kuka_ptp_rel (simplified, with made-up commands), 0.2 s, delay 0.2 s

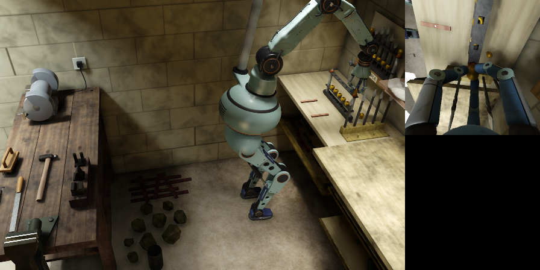R joints 8 24 104 1 42 12, 461 -66 894, 0 -1 -100, 93 -36 0, 19, tips 0 -17 145, 17 4 145, -12 13 145. Torso joints 242. Base. Camera -709 -1612 1963, 16 77 -62, 98 -20 0

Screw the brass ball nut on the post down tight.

PTP_REL {A1 0.29, A2 -0.14, A3 0.24, A4 0.81, A5 -0.08, A6 11.34}
GRIP(3.5)
SET_index({index_x -1.0, index_y 0.9, index_z 0.0})
SET_middle({middle_x 0.0, middle_y -1.1, middle_z -1.0})
